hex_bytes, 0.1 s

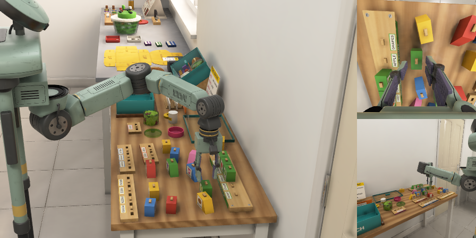R 118 846 1482, 0 100 0, -99 0 -16, 43. Base. Camera 926, 1 40 92, 100 -3 0

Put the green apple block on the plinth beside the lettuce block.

7FF80187E800800800A45800800800
